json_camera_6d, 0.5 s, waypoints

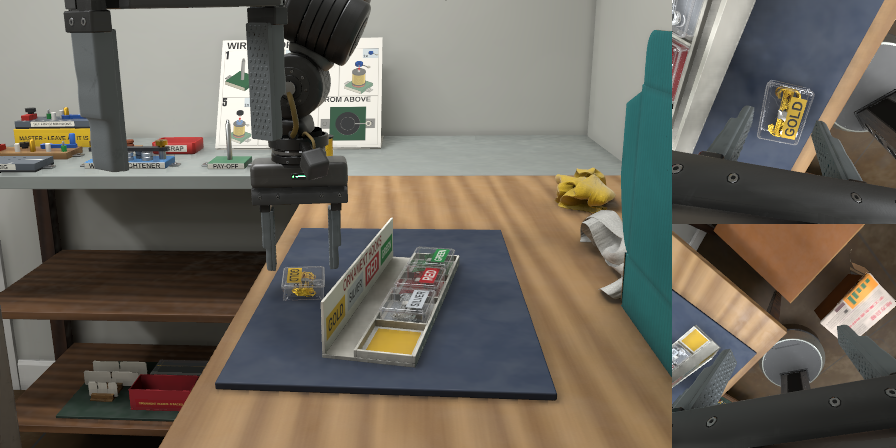R -85 -54 461, 2 96 27, -64 22 -74, 110. L -40 42 925, 2 96 27, -100 3 -2, 64. Camera 1138, -2 -96 -27
{"right": {"position": [-0.085, -0.054, 0.461], "rotation": [0.769, 0.156, -0.620, -0.639, 0.222, -0.736], "gripper": 0.110}, "left": {"position": [-0.040, 0.042, 0.925], "rotation": [0.024, 0.272, -0.962, -0.999, 0.029, -0.017], "gripper": 0.064}}

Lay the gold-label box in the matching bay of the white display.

{"right": {"position": [-0.084, -0.054, 0.461], "rotation": [0.770, 0.156, -0.619, -0.638, 0.222, -0.737], "gripper": 0.110}, "left": {"position": [-0.039, 0.060, 0.931], "rotation": [0.024, 0.272, -0.962, -0.999, 0.028, -0.017], "gripper": 0.048}}
